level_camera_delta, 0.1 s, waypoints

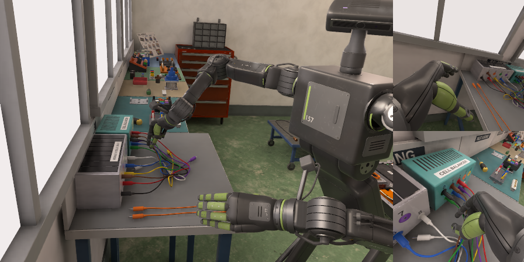R -154 525 1184, -34 93 -16, -42 0 91, 5, tips 14 32 124, 16 61 126, 6 43 74, -10 40 66, -21 40 59. L 90 411 621, -34 53 77, 94 23 26, 96, tips 15 12 123, 21 -106 124, 4 -106 125, -13 -107 122, -28 -104 102. Base. Camera 602, 2 36 93, 100 -6 0

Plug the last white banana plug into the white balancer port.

R498543483501496499499t500501500i500500500m500500500r500500500l500499500 L500500501 B500500500
